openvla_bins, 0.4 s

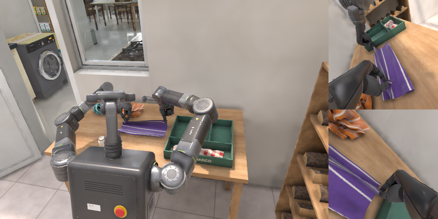R 8 67 1367, 10 94 33, 21 -35 91, 0, tips 13 41 125, 17 50 125, 7 45 63, -10 43 56, -22 41 51. L -235 59 1406, 5 89 45, -99 -3 16, 0, tips 16 -40 123, 17 -54 124, 7 -45 63, -10 -43 56, -22 -42 51. Base. Camera 1605, -6 -84 -53

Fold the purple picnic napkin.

118 125 91 138 125 132 0 128 128 128 128 128 128 128 128 128 128 128 128 128 128 128 119 129 90 136 126 124 0 128 128 128 128 128 128 128 128 128 128 128 128 128 128 128 128 128 128
